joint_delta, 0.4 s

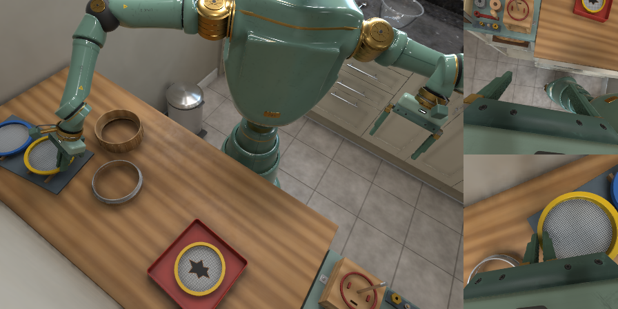R joints 84 87 -109 85 -128 46 43, 421 -659 71, 39 -32 -87, -62 -78 1, 9. L joints 67 77 -35 135 -122 114 -14, 368 288 321, 34 -21 -92, -55 -83 -2, 110. Torso joints 387. Base. Camera 849 -188 891, -55 6 -83, -7 99 12

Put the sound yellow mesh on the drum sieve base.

R551579506687515526318491 L506499501499501506498500 T497
